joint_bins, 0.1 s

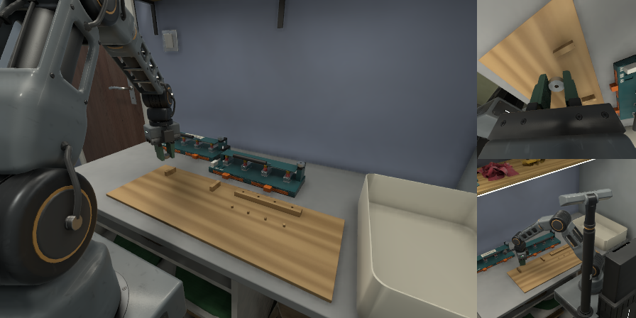R joints -28 31 98 0 51 -42, 479 224 97, 0 1 -100, 94 -35 -1, 24. Torso joints 439. Base. Camera 11 -287 377, 81 42 -41, 46 -89 1

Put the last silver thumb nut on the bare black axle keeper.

136 135 113 128 136 100 51 128 128 128 128
